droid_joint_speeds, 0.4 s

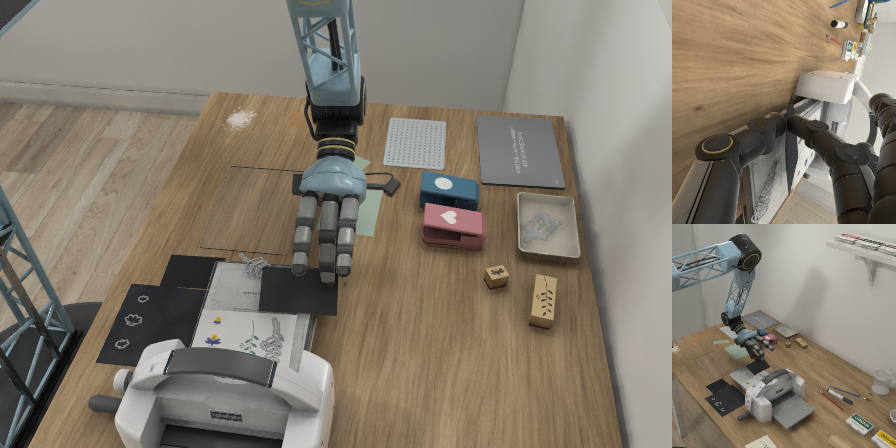R joints 3 79 29 101 89 -86 0, 621 -18 834, 6 -84 -54, 0 -54 84, 0, tips 0 -9 177, 30 95 176, 0 13 179, -30 95 176. Torso joints 691. Camera 735 -637 1557, -12 70 -70, 99 15 -1

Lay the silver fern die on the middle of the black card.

[-0.02, -0.01, -0.02, 0.06, -0.07, 0.01, 0.19, 1.00, 0.000, 0.000, 0.000, 0.000, 0.000, 0.000, 0.000, 0.000, 0.000, 0.000, 0.000, 0.000, 0.000]
